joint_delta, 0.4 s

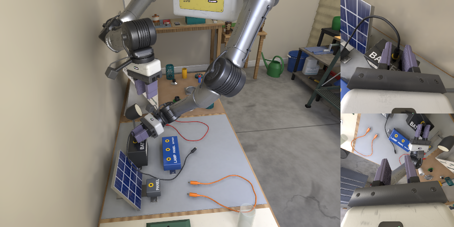R joints 59 0 -66 83 55 -107 71, 492 86 364, 0 0 -100, 0 -100 0, 32. L joints 47 6 -122 71 -36 -72 -52, 476 -33 111, 94 -25 -24, -26 -97 0, 25. Torso joints 769. Base. Camera 889 556 697, -60 -57 -57, -66 75 -6

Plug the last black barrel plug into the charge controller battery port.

R501500501500501499500500 L514576499702551397406507 T499 B500500500
